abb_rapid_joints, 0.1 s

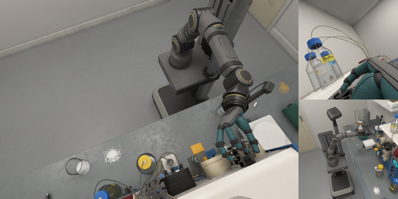R joints -94 19 -16 71 76 -33 0, 231 600 1300, 11 99 -3, 94 -10 33, 40, tips 11 2 104, 17 35 97, 3 74 106. Torso joints 465. Camera 420 582 1719, -8 -41 -91, -93 36 -8
MoveAbsJ [-94.2,19.0,-15.7,71.3,75.9,-32.6,-0.5], vmax, fine, tool0;
g_MoveTo 40.0;
Set_thumb [10.7,1.6,104.1];
Set_index [16.9,34.8,97.1];
Set_middle [3.2,73.7,105.7];
Set_torso [465.0];

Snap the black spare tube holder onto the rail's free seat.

MoveAbsJ [-94.6,16.3,-15.7,74.7,74.2,-32.9,0.8], vmax, fine, tool0;
g_MoveTo 58.0;
Set_thumb [12.7,1.6,104.1];
Set_index [17.9,76.8,105.1];
Set_middle [3.2,77.7,104.7];
